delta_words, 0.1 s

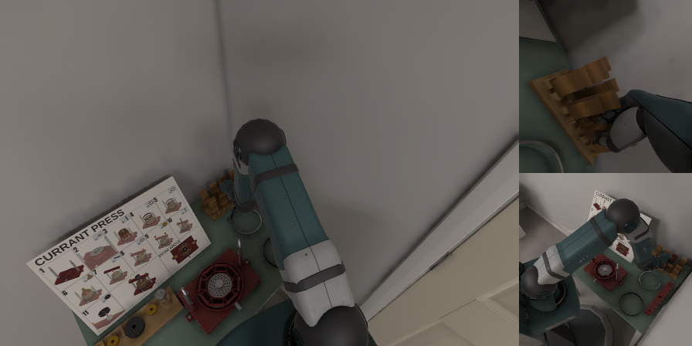R -107 811 655, 14 88 46, -70 -24 67, 10, tips 16 33 124, 21 57 125, 4 58 125. Base. Camera 875, 0 72 69, 100 0 0

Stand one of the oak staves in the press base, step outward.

R right 3 near 2 tipaway 0 close 10t500510497i500494498m500497499 B500500500
